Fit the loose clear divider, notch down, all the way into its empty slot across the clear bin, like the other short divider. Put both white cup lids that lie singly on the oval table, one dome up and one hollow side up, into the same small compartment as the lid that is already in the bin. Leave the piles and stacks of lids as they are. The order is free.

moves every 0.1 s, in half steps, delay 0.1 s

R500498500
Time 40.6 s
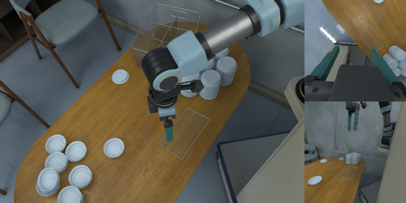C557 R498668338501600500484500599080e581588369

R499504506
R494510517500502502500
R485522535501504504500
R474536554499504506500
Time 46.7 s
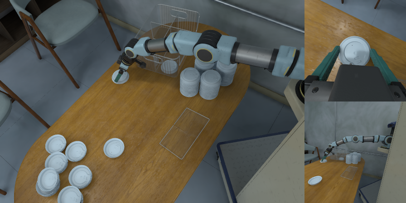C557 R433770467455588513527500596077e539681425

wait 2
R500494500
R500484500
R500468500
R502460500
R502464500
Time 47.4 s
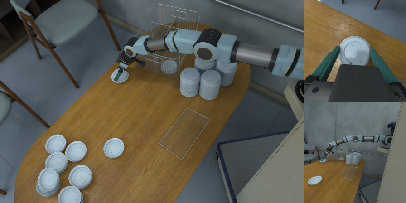C557 R433766467455588512527500596077e539676425

R502474500
hold
R500494500
hold
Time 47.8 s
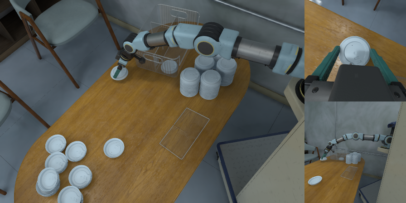C557 R433762467455588512527500596077e539673426

hold
R504486499
R508470501500498500500
R515446504500496500500
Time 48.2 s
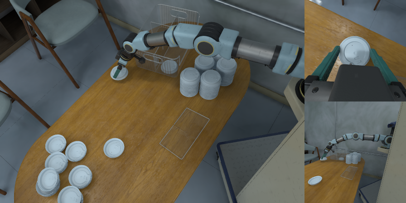C557 R433760467455588512526500596077e539669426

R523428505500496498500
R527408506500494498500
R529400504500494498500
R531396506500494498500
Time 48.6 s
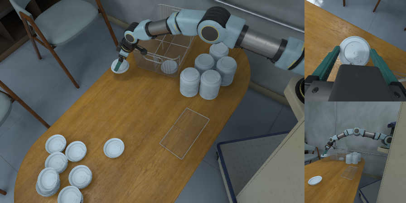C557 R438744468455589511523500597077e544650428

R531398507500494498500
R533406507500492498500
R542416508499490496500
R556440512499488496500
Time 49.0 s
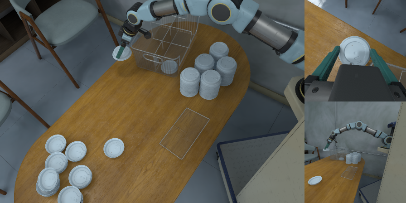C557 R445723470456589508518499598077e552633430

R571468518499484496500
R586494522499482494500
R596510522501480494500
R603518523501478494500
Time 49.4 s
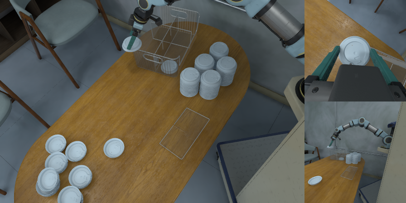C557 R461718474458591503506499600077e564622437

R603518523499476492500
R603518525499476492500
R601520524499478494500
R594522522499480494500
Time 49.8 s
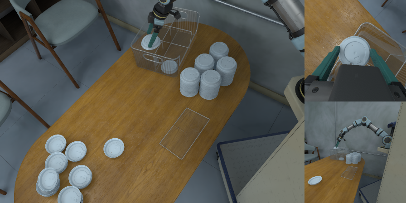C557 R484722479463593496488499599077e578616446

R582528518499482494500
R556532512499488496500
R534536509500494498500
R517530504500496498500
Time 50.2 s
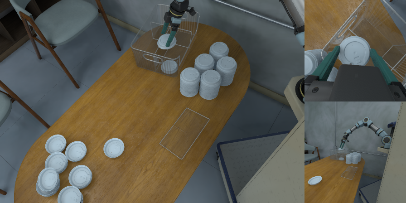C557 R499728483466594492477500597077e585617451

R506520501
hold
hold
R500498500
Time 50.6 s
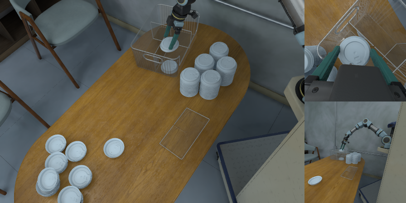C557 R500732483467594491476500597077e584619452

hold
R500500498
R500508498
R501522496
R501542494
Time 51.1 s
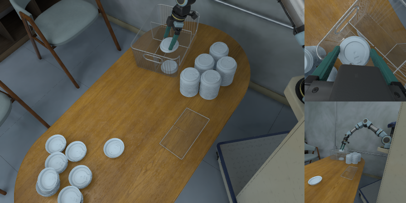C557 R500735483467594491476500597077e584620453

R501560492
R501570492500502500500
R501572492
R501570492
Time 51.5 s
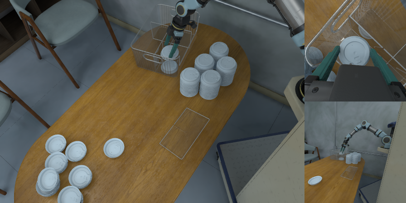C557 R500750481467594491476500597077e580628456

R499562492502500500500
R499550492
R497540494
R500530498
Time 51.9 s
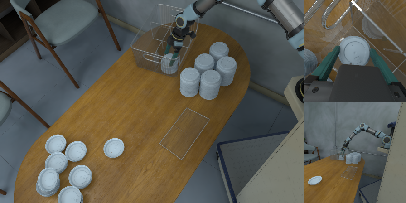C557 R499762479467594492476500597077e576636458

R500520498
R502514498
R500508500
R500502500
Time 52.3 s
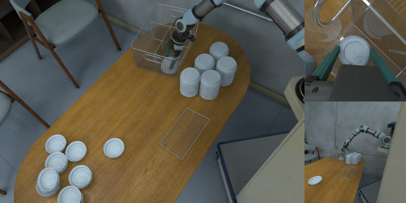C557 R499765479467594492476500597077e576638459

R502498500500500500503
hold
hold
hold
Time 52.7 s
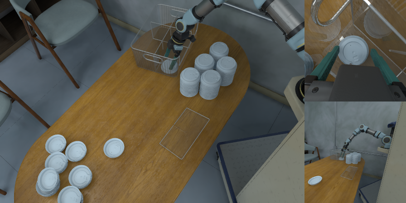C557 R499765479467594492476500597080e576638459

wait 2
R500488500
R500474502
R503452504
R505430505
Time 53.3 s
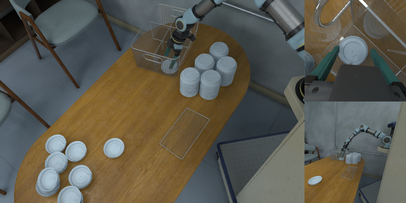C557 R499762480467594492476500597080e577635458

R505408507
R503398504
R497400492
R489412477
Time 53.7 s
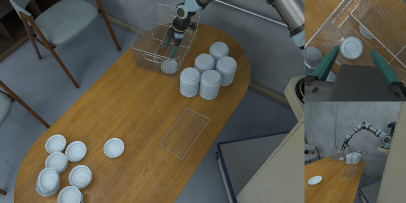C557 R500742481467594492477500597080e582622453

R475428455
R464444435500500498500
R458458419
R453468414500500498500
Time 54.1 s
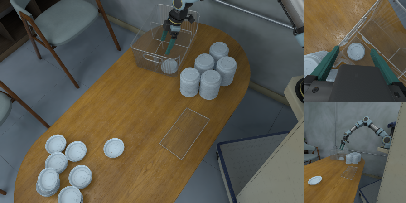C557 R494728470468594492477500597080e579612443

R450486410500500498500
R450504410500500498462
R451520412502500498500
R451532412502500498500
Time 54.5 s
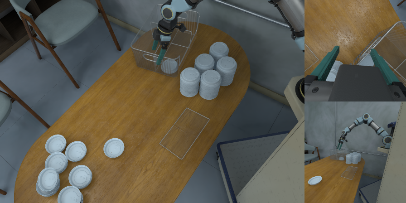C557 R483727451469595493477500597074e570611432

R450538410500500498500
R453538412500500498500
R453538412
R452538410500500498500
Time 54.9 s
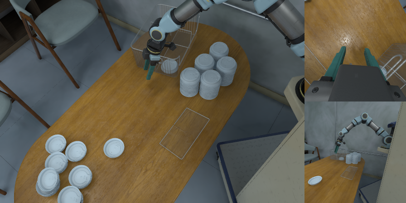C557 R473735431471595493477500597042e558617421

R453536412
R451536412502500498500
R453538412
R452538410
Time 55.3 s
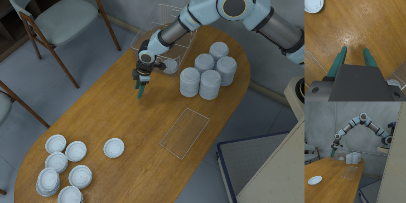C557 R462744412473596494477500597042e546625408

R453538412500500498500
R451538412
R451536412
R453536412502502498500
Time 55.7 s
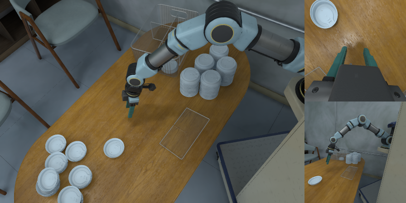C557 R451752393474596494477500597042e538636395

R453536412
R453538412
R456534420500500500500
R461530429
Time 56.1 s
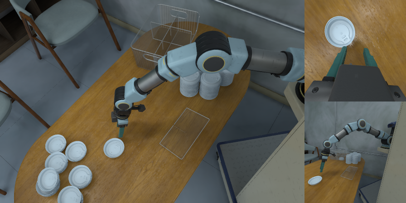C557 R441761374476597495477500597042e531652381

R472520450500500500500
R483512468
R492504485
hold
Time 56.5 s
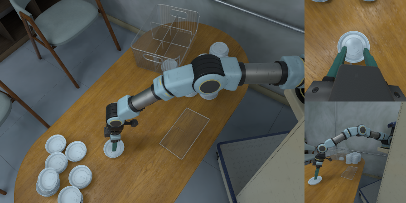C557 R435765364476597495477500597042e530662376

hold
hold
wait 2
R501498504
hold
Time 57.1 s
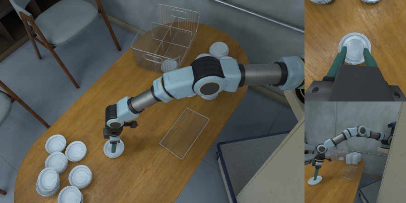C557 R435765364476597495477500597042e530662376

hold
hold
R502504500
R502510500500500498500
R502518498
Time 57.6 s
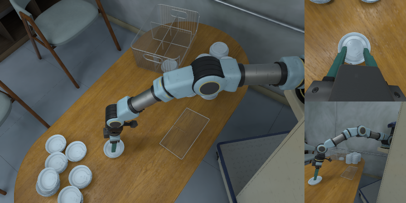C557 R435766364476597495477500597042e530663376

R504524497
R504524497
R502520500
R500512500
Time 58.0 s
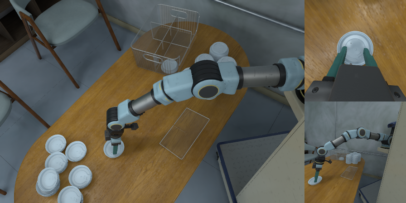C557 R436771364477597495477500597042e529667376

R500506500
R500502500
R502500500500498500515
hold
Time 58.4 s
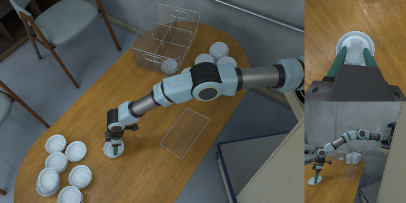C557 R436773364477597495477500597042e529668376

hold
hold
hold
R500492500
R500482500
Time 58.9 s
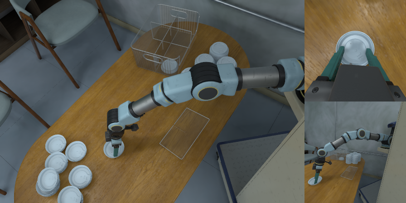C557 R436773363477597495476500597055e529668376

R500468500
R502460502
R500464502
R502476500
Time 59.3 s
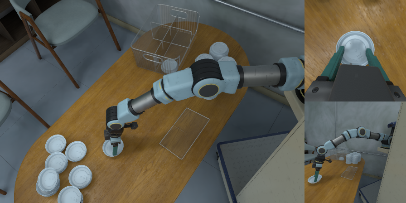C557 R436766364477597494476500597055e530662376

R500486500
hold
hold
hold
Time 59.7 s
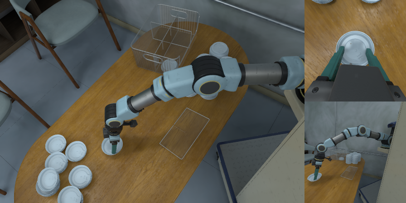C557 R436764364477597494476500597055e530661376

hold
hold
R502498500
R502498498
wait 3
R508492511
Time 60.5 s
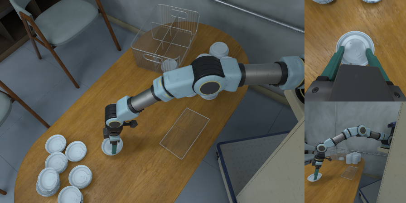C557 R436764363477597494476500597055e530661376

R514484524
R525472543
R535462560
R543452574
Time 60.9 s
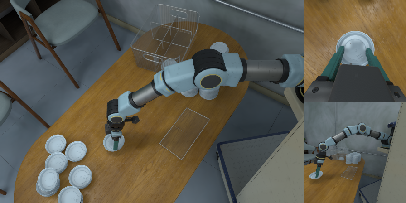C557 R439760370477597494477500597055e532650382

R547448582
R549446584
R549446584
R549448584
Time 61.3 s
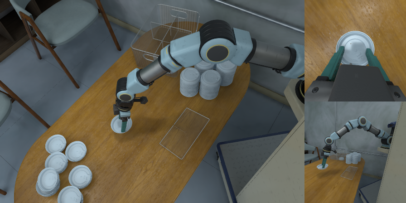C557 R449750388477597494476500597055e539633394

R547448582
R548448582
R549448584
R549448584
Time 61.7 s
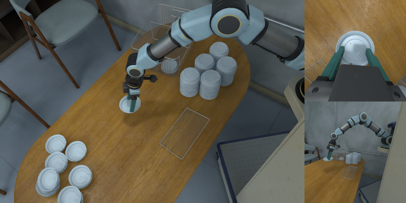C557 R460738406477597494477500597055e548621406

R549452584
R549462588
R552474589
R554486591
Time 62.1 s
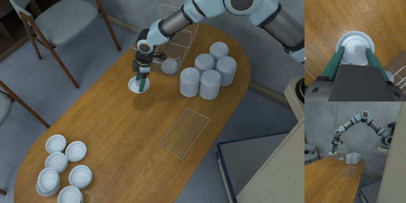C557 R470729425477597494476500597055e558613417

R554494593
R554496595
R554498595
R556500593
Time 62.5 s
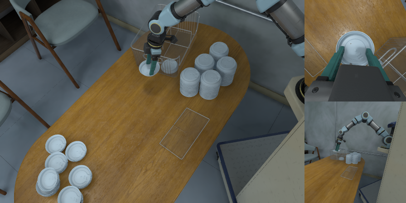C557 R482728445477597494476500597055e566612428

R556500593
R554498595
R552498593e532506542
R551504585
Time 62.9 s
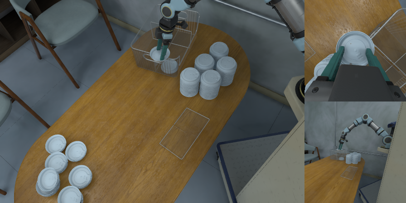C557 R493728466477597494476501597055e574613439

R543510574
R532522554
R521530533
R508526515
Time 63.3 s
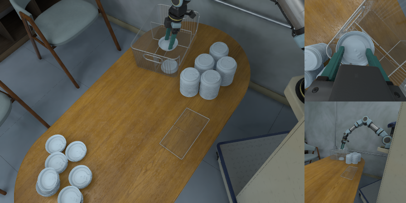C557 R502732480477597493476501597055e578617446

R503518504
R500510500
hold
hold
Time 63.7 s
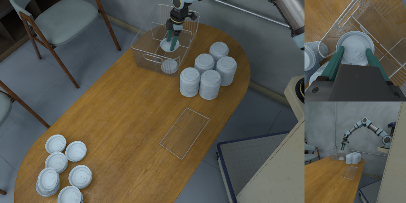C557 R502736481477597494476501597055e577619447

hold
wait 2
R499498496
hold
hold
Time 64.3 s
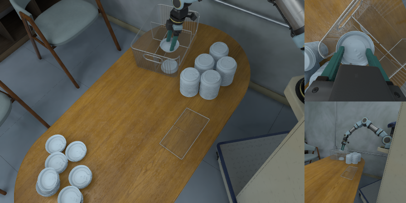C557 R502736481477597494476501597055e577618447

hold
R502510498
R502524498
R501548496
